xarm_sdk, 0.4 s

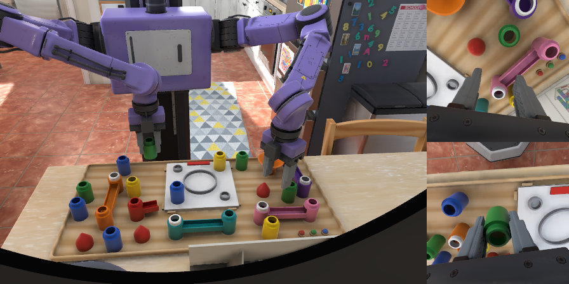R 354 -60 843, 0 -2 -100, -1 100 -2, 36. L 556 251 854, 0 0 -100, 88 48 0, 50. Base. Camera 1100 -37 1349, -81 18 -55, 20 98 2
right.set_servo_cartesian([353.6, -60.2, 843.2, -179.1, 0.1, -179.6])
right.set_gripper_position(328)
left.set_servo_cartesian([555.9, 251.5, 853.5, 179.9, 0.3, 118.4])
left.set_gripper_position(452)
base.move(0.0, 0.0, 0.0)

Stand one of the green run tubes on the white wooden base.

right.set_servo_cartesian([363.2, 16.0, 808.9, -179.8, 0.3, -179.6])
right.set_gripper_position(0)
left.set_servo_cartesian([556.0, 251.6, 853.4, 180.0, 0.4, 118.4])
base.move(0.1, 0.0, 0.0)
